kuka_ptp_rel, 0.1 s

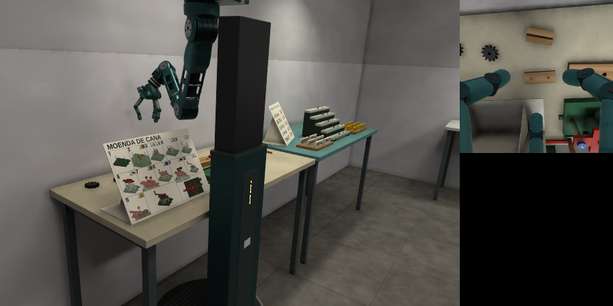R joints 24 16 117 45 -112 127, 450 -79 281, 6 1 -100, -60 -80 -5, 73, tips 0 -45 152, 39 23 152, -39 22 152. Torso joints 838. Base. Camera -780 1058 576, 53 -80 -27, -82 -56 4

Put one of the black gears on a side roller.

PTP_REL {A1 -1.53, A2 -0.50, A3 -2.19, A4 0.03, A5 0.26, A6 -3.45}
GRIP(73.5)
